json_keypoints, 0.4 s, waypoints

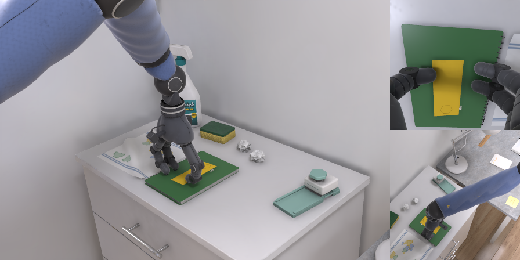R 603 -719 25, 1 1 -100, 71 71 2, 56, tips 0 -40 162, 15 38 164, -15 38 164. Camera -427 -874 658, 89 9 -44, 6 -99 -9
{"arm": {"points": [601.9, -720.2, 144.5, 576.4, -745.3, 23.9, 629.9, -691.9, 25.2], "thumb": [0.0, -40.1, 162.3], "index": [15.2, 38.2, 164.2], "middle": [-15.2, 37.7, 164.1]}}

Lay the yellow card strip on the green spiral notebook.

{"arm": {"points": [601.8, -719.8, 153.5, 573.3, -747.7, 32.8, 632.5, -688.6, 34.1], "thumb": [0.0, -43.9, 170.9], "index": [15.2, 42.3, 170.9], "middle": [-15.2, 41.5, 170.8]}}
